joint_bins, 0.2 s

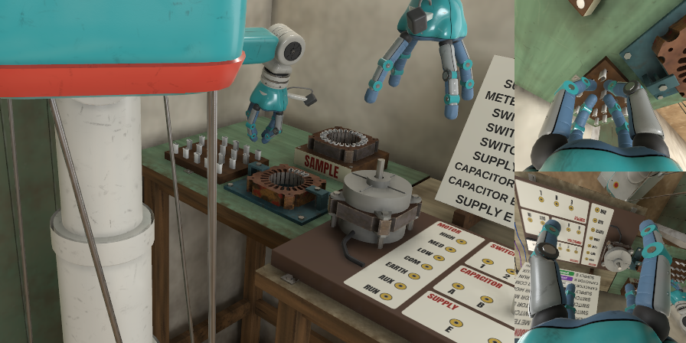R joints 82 22 -80 88 84 -82 -8, 419 -6 322, 0 0 -100, 0 100 0, 126, tips 0 -73 123, 72 0 123, 0 72 123, -72 0 123. L joints 12 20 14 72 5 -93 105, 366 511 76, -12 17 -98, 49 -84 -21, 18, tips 0 16 123, 16 0 123, 0 -16 123, -16 0 123. Torso joints 681. Base. Camera -24 -689 534, 28 87 -40, 96 -28 6

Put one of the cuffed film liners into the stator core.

128 128 128 128 128 128 128 255 128 128 128 128 128 128 128 128 128 128 128 128 129 129 124 119 130 135 131 38 128 128 128 128 128 128 128 128 128 128 128 128 128 128 128 128
